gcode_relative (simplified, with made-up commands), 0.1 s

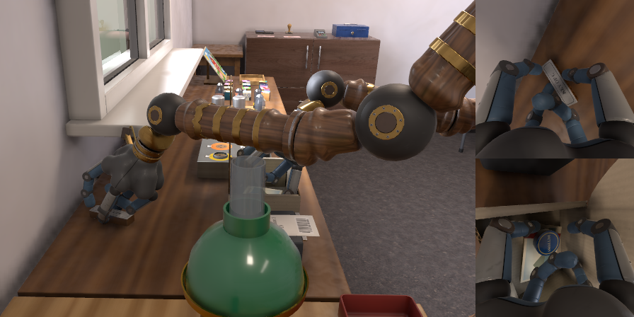R 603 26 49, 48 32 -82, 81 -53 26, 91, tips 0 -52 179, 47 0 179, -3 59 180, 26 0 113. L 883 172 19, 53 1 -85, 1 -100 0, 27, tips 0 34 177, 47 0 179, 1 -13 180, 26 0 113. Base. Camera 367 916 494, 27 -89 -37, -95 -30 2

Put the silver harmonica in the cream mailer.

T1 G91 G1 X0.0 Y0.0 Z0.0 A0.0 B0.0 C0.0 S91.4
T2 G91 G1 X0.0 Y0.0 Z0.0 A0.0 B0.0 C0.0 S9.6
T2 M100 (thumb) 0.0 -3.8 0.8
T2 M100 (middle) 0.3 2.6 -1.1
